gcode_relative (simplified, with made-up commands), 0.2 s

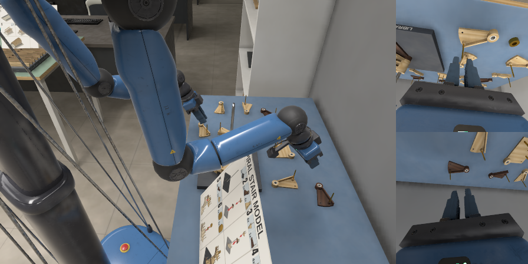R 456 -479 934, 43 -30 -85, 57 82 0, 16. L 562 11 824, 23 -44 -87, 88 47 0, 16. Base. Camera -225 -547 1544, 62 46 -64, 59 -81 -2

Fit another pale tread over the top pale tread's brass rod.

T2 G91 G1 X0.3 Y-1.0 Z-2.1
